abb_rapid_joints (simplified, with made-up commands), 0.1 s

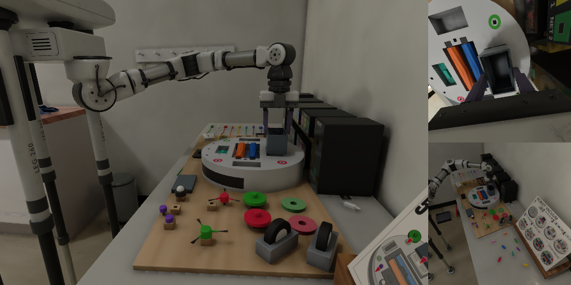R joints -50 103 90 86 76 91 56, 803 64 153, 0 0 -100, 100 -3 0, 58. Torso joints 638. Base. Camera 720 -696 339, -15 95 -29, 99 15 -2
MoveAbsJ [-50.1,103.5,90.1,85.6,76.3,91.0,55.8], v10, fine, tool0;
g_MoveTo 57.8;
Set_torso [638.1];
Set_base [0.0,0.0,0.0];

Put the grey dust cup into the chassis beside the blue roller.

MoveAbsJ [-50.1,103.4,90.2,85.6,76.4,91.0,55.8], v10, fine, tool0;
g_MoveTo 54.4;
Set_base [-0.1,0.0,0.0];
